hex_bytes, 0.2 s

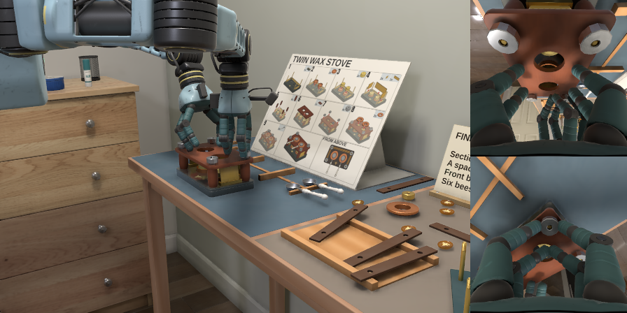R -5 273 1025, 0 100 -1, -18 -1 -98, 18, tips 19 -16 130, 19 19 131, -19 6 127, -19 -5 127. L -71 267 1090, 23 88 -42, 88 0 48, 60, tips 18 37 131, 19 -39 131, -19 -38 131, -19 38 131. Base. Camera 1179, -1 27 96, 100 3 0

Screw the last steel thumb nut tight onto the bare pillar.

8137A08077FF7FED38F8D80080080080080080080080080080080080080080080080080080069080A80C7FD80080D7FB800800800800800800800800800
